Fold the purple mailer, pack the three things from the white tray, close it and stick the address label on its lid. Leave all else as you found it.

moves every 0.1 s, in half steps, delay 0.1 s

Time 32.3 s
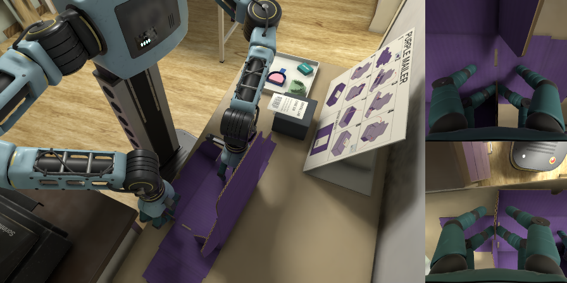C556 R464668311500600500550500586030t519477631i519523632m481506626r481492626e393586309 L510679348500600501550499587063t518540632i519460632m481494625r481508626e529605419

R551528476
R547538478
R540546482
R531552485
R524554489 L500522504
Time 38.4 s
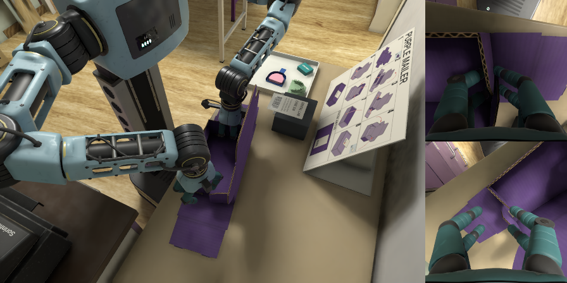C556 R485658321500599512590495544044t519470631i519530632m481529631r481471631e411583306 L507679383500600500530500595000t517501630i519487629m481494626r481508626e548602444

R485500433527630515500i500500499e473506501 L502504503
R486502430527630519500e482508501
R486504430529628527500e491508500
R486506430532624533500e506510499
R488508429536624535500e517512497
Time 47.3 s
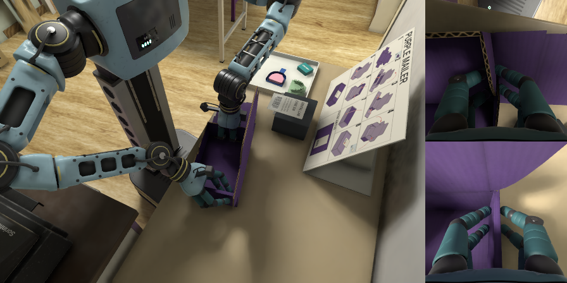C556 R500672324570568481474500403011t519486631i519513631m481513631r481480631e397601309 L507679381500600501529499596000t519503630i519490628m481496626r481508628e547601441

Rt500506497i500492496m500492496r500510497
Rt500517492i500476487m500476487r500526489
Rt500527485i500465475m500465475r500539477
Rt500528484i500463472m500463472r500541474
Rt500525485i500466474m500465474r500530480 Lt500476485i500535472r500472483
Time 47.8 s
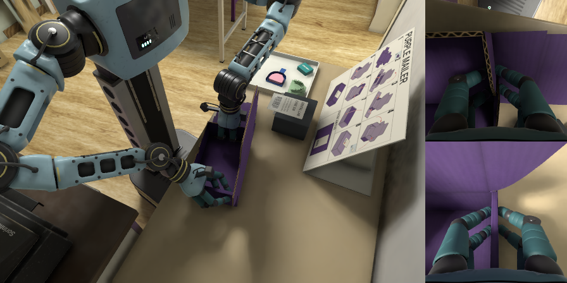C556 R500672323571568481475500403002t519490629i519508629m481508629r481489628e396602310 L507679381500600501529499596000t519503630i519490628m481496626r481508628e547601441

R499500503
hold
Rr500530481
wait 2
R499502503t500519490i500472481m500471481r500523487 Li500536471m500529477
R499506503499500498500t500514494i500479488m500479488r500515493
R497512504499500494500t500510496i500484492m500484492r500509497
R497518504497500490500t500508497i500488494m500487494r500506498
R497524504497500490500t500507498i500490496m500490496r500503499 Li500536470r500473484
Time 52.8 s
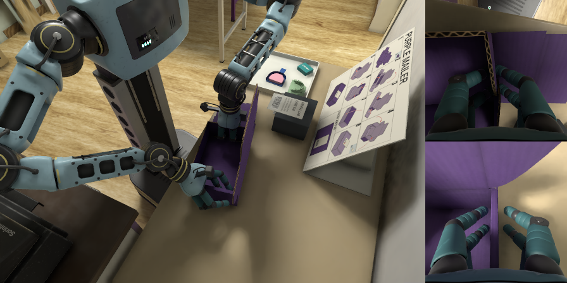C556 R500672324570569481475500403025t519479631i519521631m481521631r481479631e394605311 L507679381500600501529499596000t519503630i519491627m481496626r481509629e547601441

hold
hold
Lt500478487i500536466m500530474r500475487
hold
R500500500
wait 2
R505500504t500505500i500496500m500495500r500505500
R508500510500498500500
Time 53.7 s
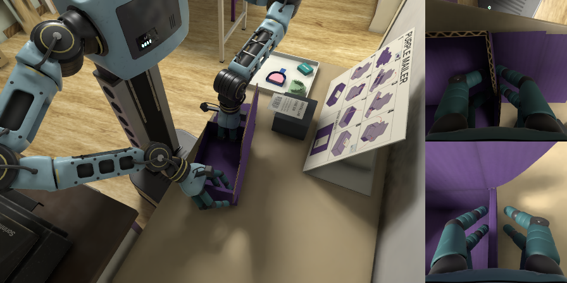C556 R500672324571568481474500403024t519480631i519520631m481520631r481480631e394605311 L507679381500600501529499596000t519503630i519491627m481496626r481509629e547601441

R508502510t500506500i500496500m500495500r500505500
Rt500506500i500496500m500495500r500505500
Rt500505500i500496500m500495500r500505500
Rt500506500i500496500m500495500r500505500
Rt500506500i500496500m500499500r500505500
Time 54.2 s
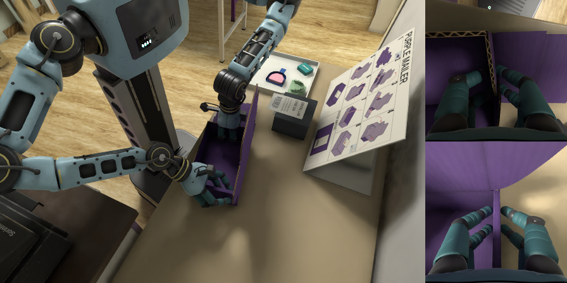C556 R500672324571568482475500403009t519489631i519514631m481514632r481488631e395606311 L507679380500600501529499596000t519503630i519491627m481496626r481509629e547601441

Rt500506500i500496500r500505500
Rt500500499i500501500r500505500
Rt500502499i500499500m500497499r500501500
Rt500513494i500482492m500481492r500515492
Rt500523488i500467481m500467481r500529481
Rt500529481i500459470m500459469r500537470
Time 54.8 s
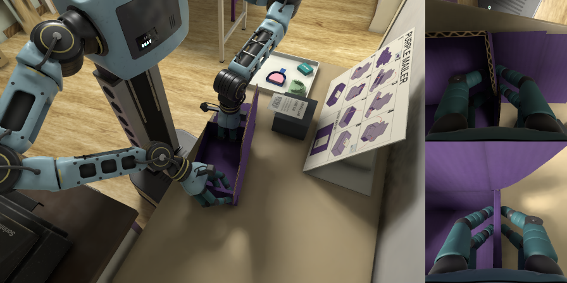C556 R501672324571568482475500403003t519493631i519512631m481513631r481493630e395606311 L507679380500600501529499596000t519503630i519491627m481496626r481509629e546601441

Ri500461471m500460470r500536472
hold
Rt500527482
R499502503t500515493i500478489m500477489r500520489
R499504503501500497500t500500501i500499500m500500499r500499500
R499510503500500496500t500498500i500502500m500502500r500498500
R499514503498500492500
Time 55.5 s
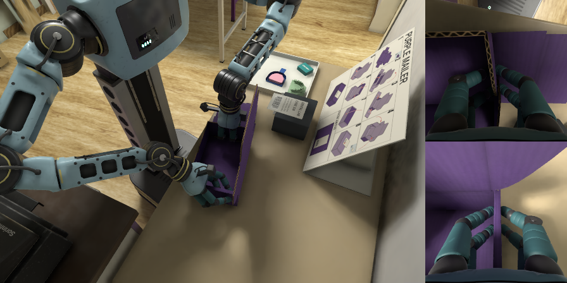C556 R500673324571568482475500403005t519492632i519513631m481514631r481492631e395606311 L507679380500600501529499596000t519503630i519491627m481496626r481509629e547601441

R500520504496500489500t500499499
R498520505498502488500
R497524504498502488500
R497526504e492526511 Lt500478488m500530473r500476488
Ri500498499e491528512
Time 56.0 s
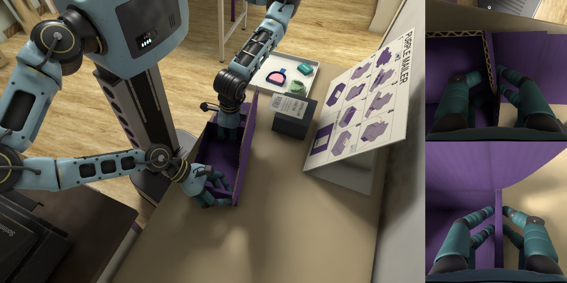C556 R500673325573566482476500403009t519490631i519516631m481515631r481490630e394607312 L507679381500600501529499596000t519503630i519491627m481496626r481509629e546601441

Rm500499499
Ri500497498
Ri500496498m500499499
hold
Ri500496499m500499500r500501499
Ri500495499
Rr500502499
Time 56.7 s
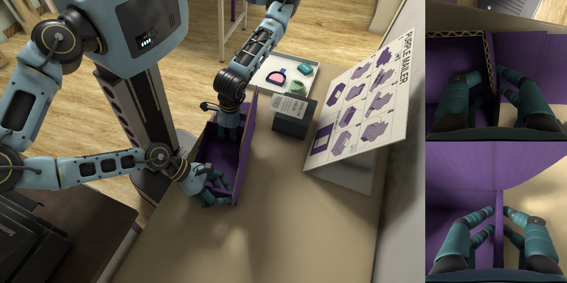C556 R500673325573565480478496403009t519490631i519516631m481515631r481490630e394608312 L507679381500600501529499596000t519503631i519491627m481497626r481509629e546601441

R498528501507506487500
R498530501i500495498
R497532499506506485500i500494498
hold
R496534500r500503499
hold
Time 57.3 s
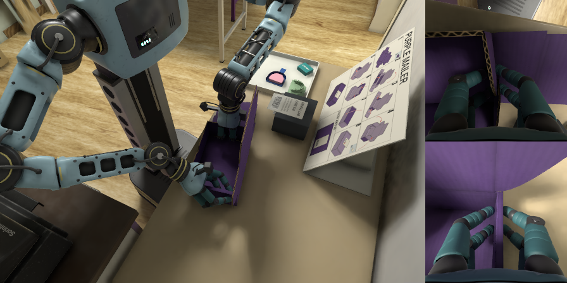C556 R501673325574564480478494403009t519490631i519515631m481514631r481489630e394608312 L507679381500600501529499596000t519503631i519491627m481497626r481509629e546601441

Ri500494498
Ri500493498r500504499
hold
Rm500498500
hold
Rm500498500r500505498
Ri500493497m500498500
R497538502r500506498
R497540502511508487500m500498500e485532515
Ri500492497
R494542501m500497500
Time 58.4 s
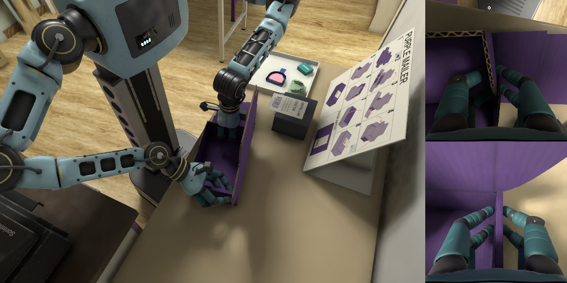C556 R501672325575563479478493403008t519490631i519515631m481513631r481490631e393609313 L507679381500600501529499596000t519503631i519491627m481497626r481509629e546601441

hold
R495542503514506488500m500497499r500507497
hold
R495544503
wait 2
R497536502515508494500t500493500i500498498m500503499r500501498
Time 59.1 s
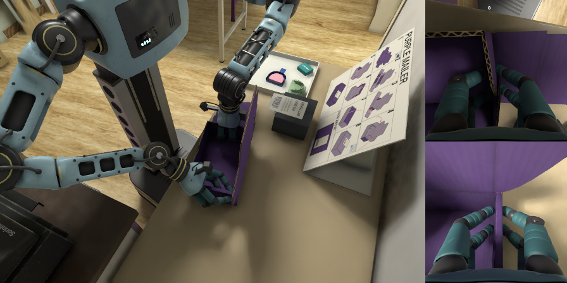C556 R501672325575562479478493403008t519490631i519514631m481512631r481490630e393609313 L507679381500600501529499596000t519503631i519491627m481496626r481509629e546601441

R497528502515508498500t500489500i500504498m500508498r500495498
Ri500506499m500510499r500493499
R498522501512506493500t500494500i500506499m500507500r500492499
R502510499509506495500i500505501r500493501
R502500499506504499500i500502502m500501501r500495502
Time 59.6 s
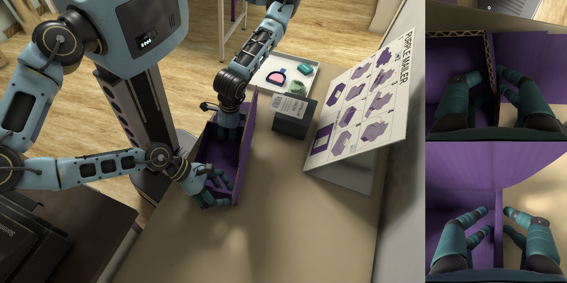C556 R500674325571567481476498403025t519479631i519521629m481521630r481482629e394609312 L506679381500600501529499596000t519503631i519491627m481497626r481509629e546601441

R503494498504504500500
R505488497
R504488500498500497500
R501490502499500498500
hold
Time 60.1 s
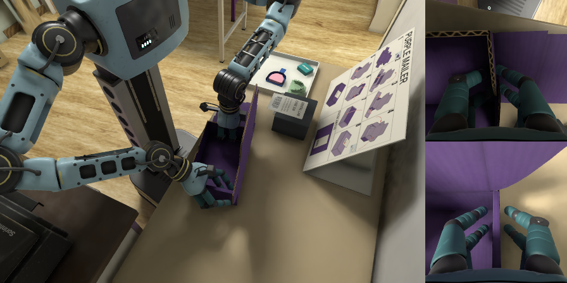C556 R500672325571569482475500403026t519479631i519521631m481522631r481479631e394608312 L506679381500600501529499596000t519503631i519491627m481497626r481509629e546601441

R501498502
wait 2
R500500504t500504500i500494500m500495500r500505500
hold
R498500505t500504500i500494500m500495500r500505500
R500502504t500504500i500494500m500495500r500505500
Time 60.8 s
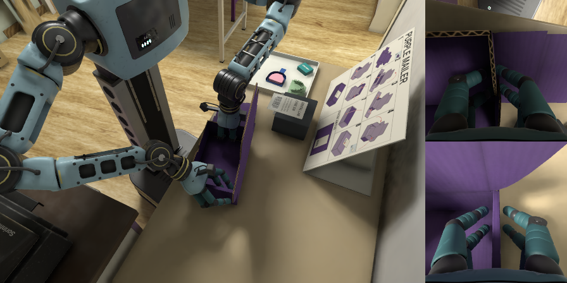C556 R500672325571568482475500403018t519482631i519517631m481518631r481482631e394608312 L506679381500600501529499596000t518503631i519491627m481497626r481509629e546601441

Rt500504500i500494500m500495500r500505500
Rt500504500i500494500m500495500r500505500
Rt500504500i500499499m500499500r500505500
Rt500504500i500500499r500505500
Rt500504500r500505500 Lt501479488r499475487
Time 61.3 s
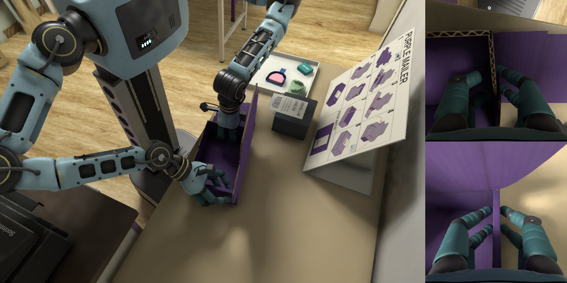C556 R500672325571568482475500403009t519488631i519513632m481514632r481489631e394608312 L506679381500600501529499596000t518503631i519491627m481497626r481509629e547601441

Rt500505500r500505500
Rt500505500r500500499
Rt500504498i500490496m500490496r500509496
Rt500514492i500473487m500473487r500524486
Rt500523485i500461474m500461474r500536474
Rt500525483i500460471m500460471r500537471
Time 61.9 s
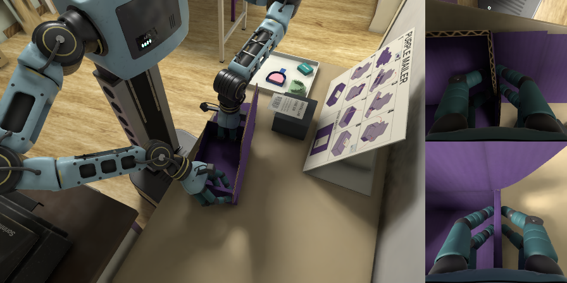C556 R500672325571569482475500403003t519493630i519512631m481513631r481493630e394608312 L507679381500600501529499596000t519504631i519491627m481497626r481509629e547601441

R499500503
Rt500521487i500465477m500465477r500532477
R499502503499500498500t500509496i500484493m500484493r500515493
R499506503498500497500t500499500i500501500m500501500r500499500
R499512503499500494500t500498500i500501500m500501500r500498500
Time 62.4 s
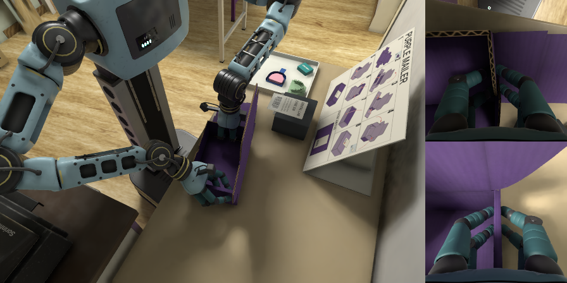C556 R500672325571568481475500403005t519492630i519513631m481514631r481493631e394609312 L507679381500600501529499596000t519504631i519491627m481497626r481509629e547601441

R497516504497500490500t500499500m500501500
R497518504498500488500
R497522504496500489500
R497524504498500488500r500501499
R498526501i500497499m500498499
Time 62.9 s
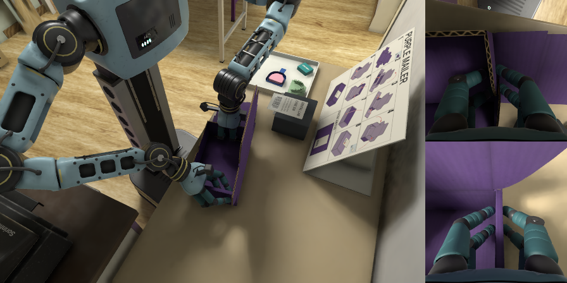C556 R500673326572567482476500403009t519491630i519516632m481516632r481491631e393609313 L507679381500600501529499596000t519504631i519491627m481497626r481509629e546601441

Rr500501500
Ri500495498m500497499
hold
R498526501507506487500i500494498
Rm500497499r500502499
Ri500493497
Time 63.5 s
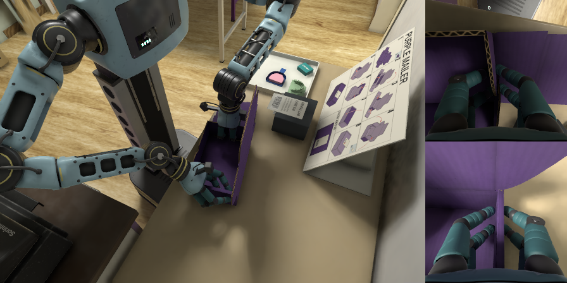C556 R500673325573565480477495403009t519491630i519516632m481515631r481491631e393609313 L507679381500600501529499596000t519504631i519491627m481497626r481509629e546601441

Rr500503499
Ri500492497
R498528501
R498530501507506484500i500491497r500503499
R498534501506506483500m500497499r500504499e485528515
Ri500490497e485528515
hold
Rr500505498
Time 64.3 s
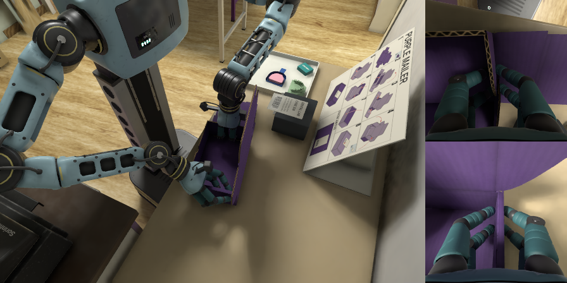C556 R500673325574564479478493403008t519491630i519516631m481514631r481490631e393610313 L507679381500600501529499596000t519504631i519491627m481497626r481509629e546601441

Ri500490496
Ri500489496
Rr500506497
hold
Ri500488496
Rr500507497
Ri500488495
R497540502513506486500
R497542502i500487495m500499500r500508497
R495544503512506484500
hold
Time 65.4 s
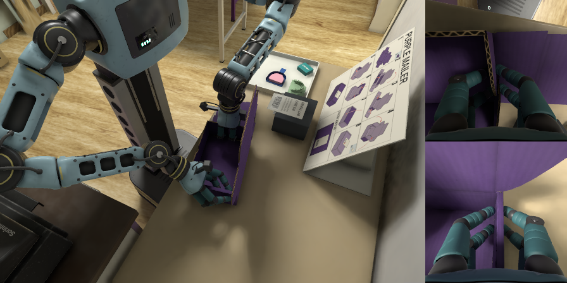C556 R500673325575563478477493403007t519491630i519515631m481514631r481490631e393611313 L507679381501600501529499596000t519504631i519491627m481497626r481509629e546601441

hold
R495546503r500509497
R495546503517504489500i500487494r500509496
Ri500486494r500510496
hold
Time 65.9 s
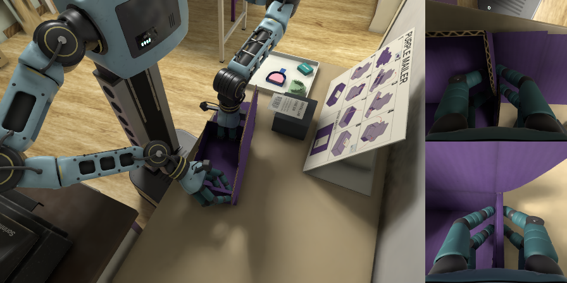C556 R500672325575562478477492403007t519491630i519515631m481514631r481491631e392611313 L507679381500600501529499596000t519504631i519491627m481497626r481509629e546601441

hold
L503502496500500500500
Ri500485494m500500499 Lt500480489i500536466m500530472
Rr500510496
Ri500485493r500510495
Rm500500501 L501502497500500500500
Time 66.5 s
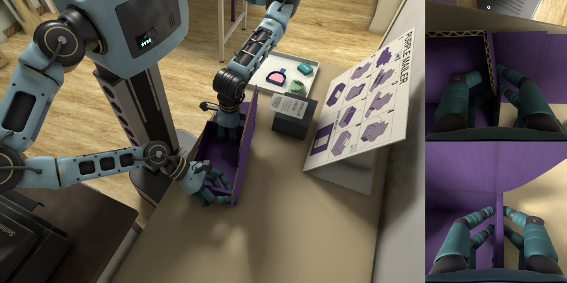C556 R500672325575562478477492403007t519491630i519515631m481514630r481491631e392611313 L507679381501600501529499596000t519504631i519491627m481497626r481509629e546601441

Rm500500501r500511495
Ri500484493
hold
Rr500511495
R496542500515506490500t500503501i500495498m500495500r500502499 Lt500488495i500523484m500519487r500486494
R495536498516508496500i500499500r500499500 Lt500499500i500502499m500502499r500499500
R497530495518508504500t500503501m500497500 Lt500502500i500498500m500498500r500502500
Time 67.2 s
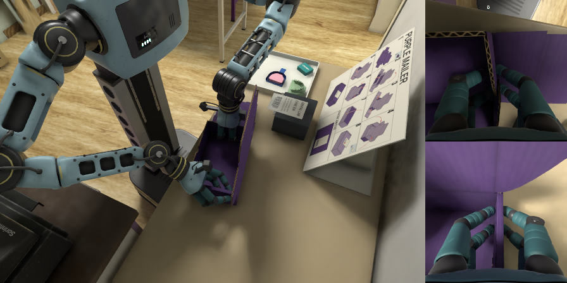C556 R500673325574563478477493403007t519493631i519516631m481513632r481490631e393610313 L507678381501600501529498596000t519504631i519490627m481496626r481510629e546601441

R501522493519510514500t500503498i500492497m500492497r500507497 Lt500504500i500497500m500497500r500504500
R503514494518508515500t500514492i500476488m500476487r500524488 Lt500514499i500491501m500490501r500510500
R506508494508502510500t500524484i500464477m500463475r500535476 Lt500523499i500474503m500472504r500524501
Rt500526482i500463474m500460470r500537472 L500500500t500527499i500479503m500477504r500519501
Rr500536472 Lt500523499i500488502m500486503r500510501
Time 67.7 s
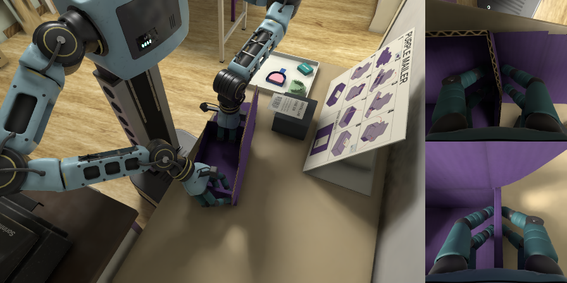C556 R500675325566573482474500403002t519493630i519512630m481512631r481493630e395610312 L507679381501600501529499596038t519526630i519471630m481475630r481528631e546601441

Lt500514499i500499501m500495501
Rt499525484 Lt500503500i500501500m500499500
Lt500490500i500509498m500509498r500491498
Lt500480498i500521494m500521494r500479494
Lt500474494i500532488m500532488r500468488
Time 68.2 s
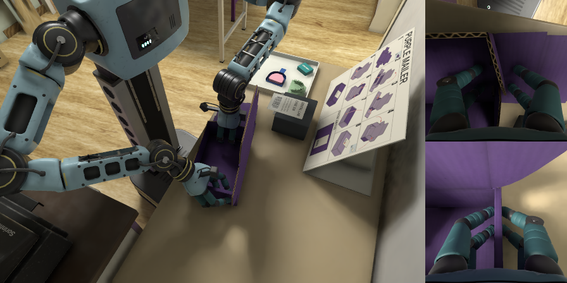C556 R500675325566573482474500403002t519494630i519512630m481512631r481493630e395610312 L507679381501600501529499596036t519528630i519476629m481478629r481523629e546601441

L500504500499500503500t500502502i500494502m500492502r500507502
Lt500510503m500482505r500517505
Li500479506m500475506r500523506
L499502503498500501500t500506501m500488502r500511502
Lm500496500
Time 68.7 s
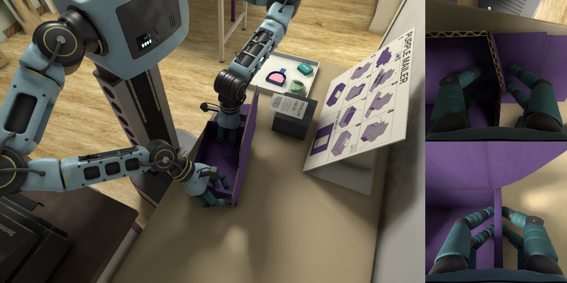C556 R500675325566573482474500403002t519494630i519512630m481512631r481493630e395610312 L507679381500600501529499596041t519529631i519472631m481470631r481528631e546601441

Lr500503500
Lr500503500
hold
Re505494497
hold
R502506499e506492499 Lr500500501e497494499
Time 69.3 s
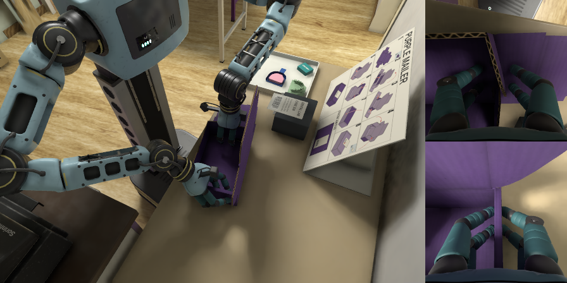C556 R500675325566573482474500403002t519494630i519512630m481512631r481493630e395609312 L507679381500600500529500596043t519530631i519470631m481470631r481531631e547601442

Re505492502 Lr500499500e496492497
Re506488503 Lt499501500e496488497
Rt500524485e507486505 L500502500e494486497
Re507484505 Lt500499500r500499500e494484497
Re510482506 Lt500499500e493480495
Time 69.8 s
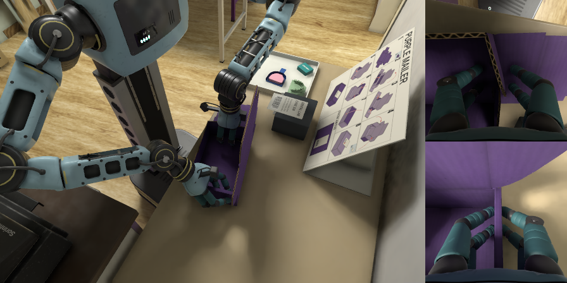C556 R500675325566573482474500403002t519493630i519512630m481512631r481493630e396606313 L507679381500600500529500596044t518531631i519470631m481470631r481531631e546599441

Re510480506 Lr500499500e491478496
Re511478508 L501502502e490476494
Re512476509 Le488476495
Re513476511 Lr500499500e488474495
Re513476511 Le485474494
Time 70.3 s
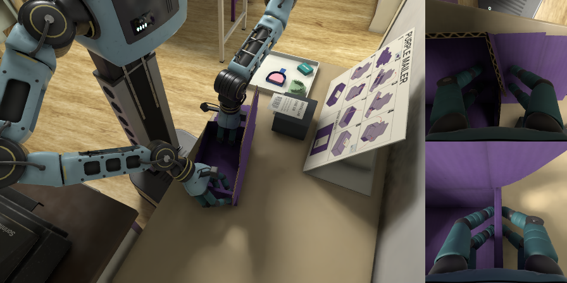C556 R500675325566573482474500403002t519493630i519512630m481512631r481493630e398601314 L507679381500600501529500596043t518530631i519470631m481470631r481530631e544594440

Re514476513 Lr500499500e485474494
Re514476513 Le484474493
Rr500536471e513478516 Le483474494
Re513476516 Lm500500501e483474494
Re514476517 Le480474493
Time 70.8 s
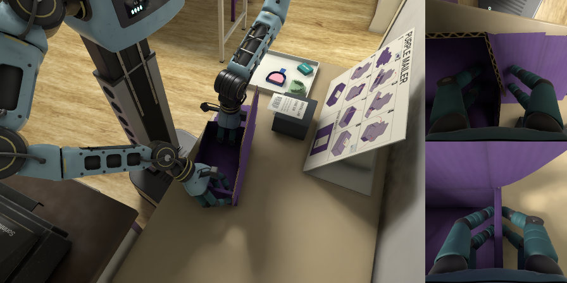C556 R500675325566573482474500403002t519494630i519512630m481512631r481493630e401596316 L507679381500600501529500596043t518530631i519470631m481470631r481530631e541588439

Re515476519 Le480474493
Re515476519 Le478474494
Re514478522 Le477474492
Re514478522 Le477474492
Re513482520 Lr500501500e478478494
